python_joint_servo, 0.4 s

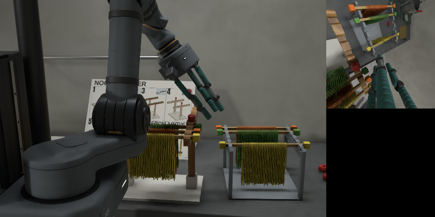R joints -52 -35 11 111 -61 74 -33, 341 430 268, 58 1 -82, 70 51 50, 34. Torso joints 750. Base. Camera 384 -712 581, -16 95 -26, 99 16 -2
arm.servo_j([-0.912, -0.612, 0.186, 1.941, -1.065, 1.287, -0.577])
arm.gripper.move(0.034)
torso.move(0.750)
base.move(0.000, 0.000, 0.000)

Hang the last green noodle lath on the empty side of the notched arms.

arm.servo_j([-0.875, -0.504, 0.449, 1.685, -1.089, 1.160, -0.642])
